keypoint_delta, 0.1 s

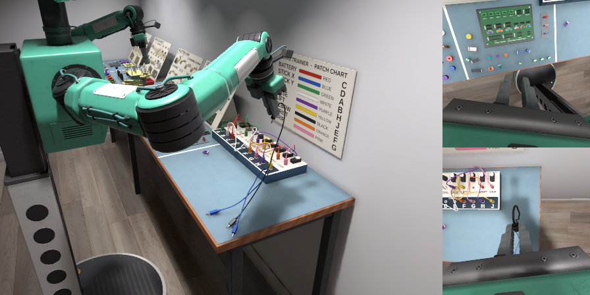R 149 335 915, 33 91 25, 60 0 -80, 10. L -345 325 1556, 21 97 -13, 12 -16 -98, 19. Base. Camera 669, 0 44 90, 100 0 0

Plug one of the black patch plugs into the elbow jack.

R488469487540474520529474537 L500500500 B500500500
